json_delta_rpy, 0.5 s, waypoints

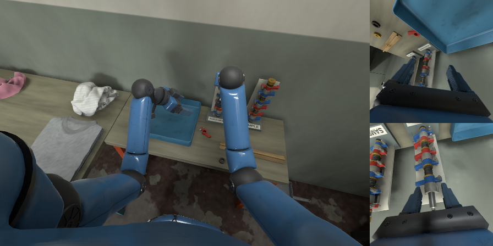R 693 -22 241, 71 0 -71, 0 100 0, 50. L 588 135 171, 44 -55 -71, 79 62 0, 81. Base. Camera 100 17 756, 56 13 -82, 23 -97 0

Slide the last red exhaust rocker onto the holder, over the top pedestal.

{"right": {"position": {"x": -42.4, "y": -6.6, "z": 0.4}}, "left": {"position": {"x": -4.5, "y": -32.4, "z": -33.7}, "rotation": {"roll": 10.5, "pitch": 8.2, "yaw": 0.7}}, "base": {"forward": -0.4, "left": 0.4, "turn_left": 0.0}}
